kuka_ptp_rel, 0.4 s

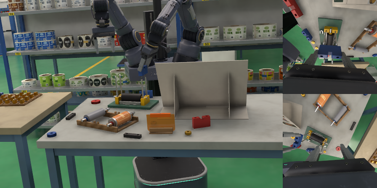R joints 29 13 19 90 -25 76 -5, 428 -375 322, 0 0 -100, 1 -100 0, 70. L joints -45 58 -14 73 25 62 82, 427 -187 215, -24 -38 -89, 84 -54 0, 75. Torso joints 595. Base. Camera 2252 -457 565, -96 13 -26, 15 98 -8

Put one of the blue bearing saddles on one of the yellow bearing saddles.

L: PTP_REL {A1 0.28, A2 0.48, A3 0.18, A4 0.61, A5 0.13, A6 -1.02, A7 -0.54}
L: GRIP(65.4)
